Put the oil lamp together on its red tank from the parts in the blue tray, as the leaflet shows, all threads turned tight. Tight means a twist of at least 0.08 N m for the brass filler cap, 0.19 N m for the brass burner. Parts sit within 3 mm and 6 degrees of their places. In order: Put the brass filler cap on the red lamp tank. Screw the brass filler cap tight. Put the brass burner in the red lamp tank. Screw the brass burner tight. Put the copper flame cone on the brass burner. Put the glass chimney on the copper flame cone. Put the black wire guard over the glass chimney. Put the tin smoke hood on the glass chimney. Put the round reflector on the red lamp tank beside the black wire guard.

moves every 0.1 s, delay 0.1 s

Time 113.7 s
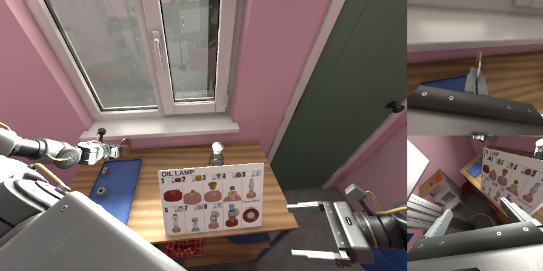C544 R555611282417553516533524591110e646592221 L404656394524563574595500469002e366561312

L560498511500517500500
L561498509500517499500e513520514
L560499507500517500500e515520515
L561498506500518500500
L561500503499518500500
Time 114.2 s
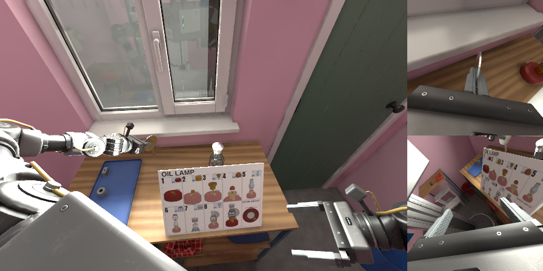C544 R555611282417553516533524591110e646592221 L435656400545563563581500442002e372572318

L561499503500517500500
L561500502500517500500
L560500500500517500500
L560501498500517500500
L560502496500517500500
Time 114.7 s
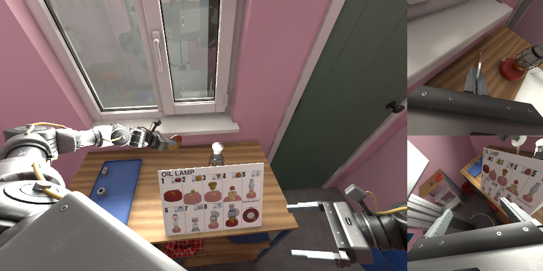C544 R555611282417553516533524591110e646592221 L467656401562563546559500419002e385584328

L560503495500517500500
L560503494500517500500
L559504493500517500500
L556504492500516500500
L548505492499514500500
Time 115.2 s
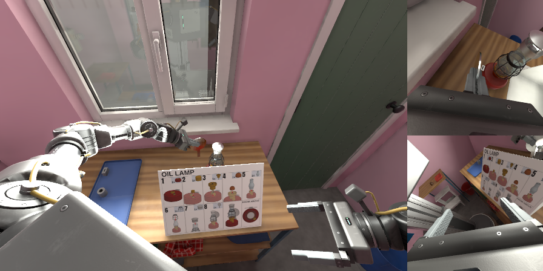C544 R555611282417553516533524591110e646592221 L498658398574563525532500405002e405592339

L538504493500511500500
L525503494500508500500
L515501496500505500500
L507500498
hold
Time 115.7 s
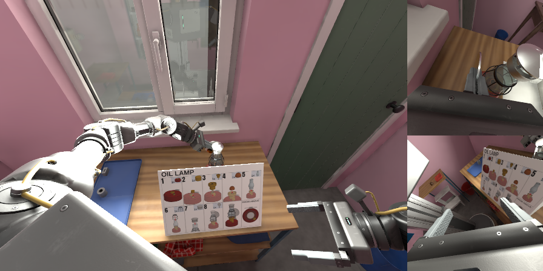C544 R555611282417553516533524591110e646592221 L516660395577563511514500401002e421594345

hold
L500500500
hold
hold
L499501499
L499502499
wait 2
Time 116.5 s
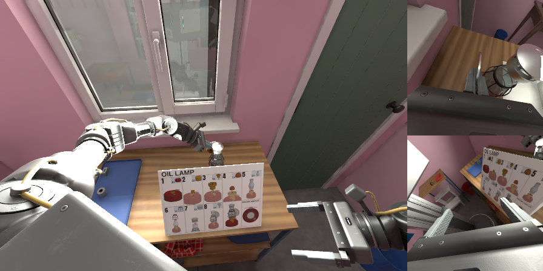C544 R555611282417553516533524591110e646592221 L516660395577563510514500401002e422594345

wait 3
L500501500
L500503500
L500505499
L500506499
L500506500
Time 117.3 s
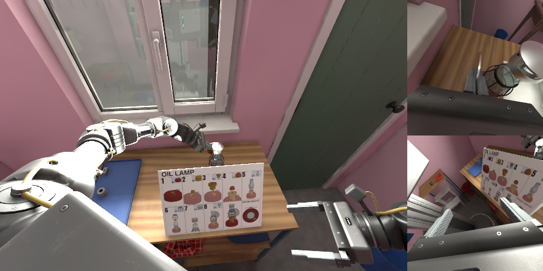C544 R555611282417553516533524591110e646592221 L516662395577563511514500401002e422595345

L499505500
L499505500
L500505500
L500506500
L500506500
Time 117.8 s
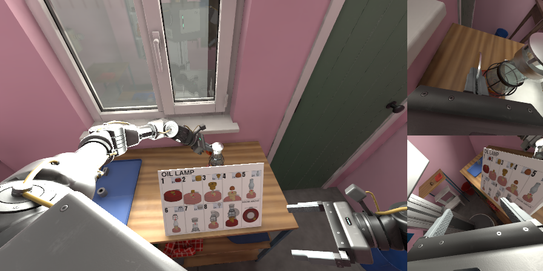C544 R555611282417553516533524591110e646592221 L516665395577563510514500401002e423596345

L500506499
L500506499
L500506500
L500505500
L500504500
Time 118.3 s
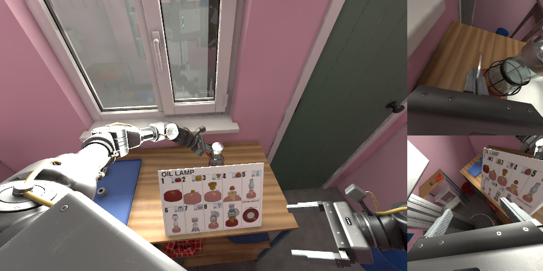C544 R555611282417553516533524591110e646592221 L516668395577563510514500401002e425598344

hold
hold
hold
L500501500500500500514
hold
hold
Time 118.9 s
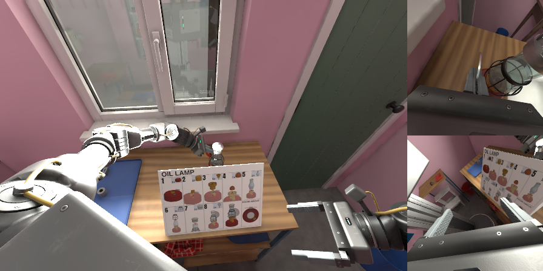C544 R555611282417553516533524591110e646592222 L516668395577563511514500401002e425598344

hold
L499499499
L495496499
L489491499
L480483498
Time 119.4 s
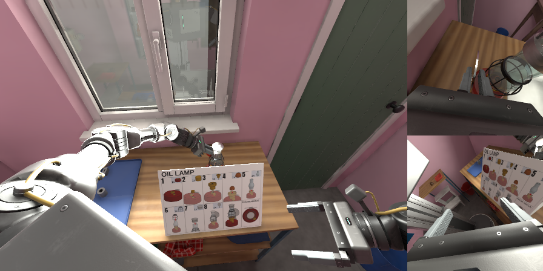C544 R555611282417553516533524591110e646592221 L516668395577563511514500401016e424598344

L472477496
L468474495
L468473495
L470475496
L472476496500501500540
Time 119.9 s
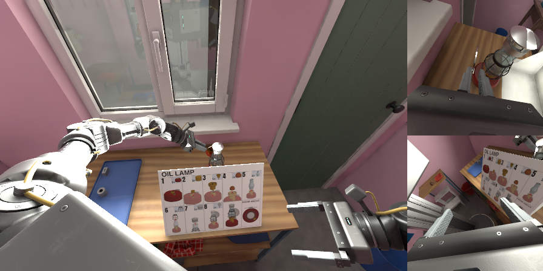C544 R555611282417553516533524591110e646592221 L502657393577563511514500401016e409590342

L476480497500501500540
L479483498499500500540
L486488498499500500540
L491492499500500500537
L497497499
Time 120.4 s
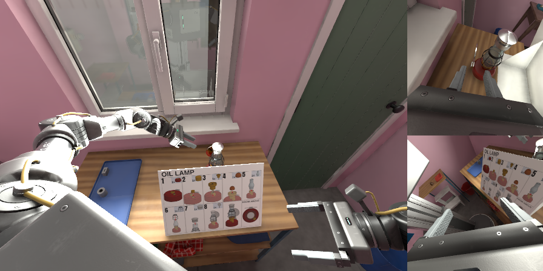C544 R555611282417553516533524591110e646592221 L490647391577563510514500401055e397583338

hold
hold
hold
hold
hold
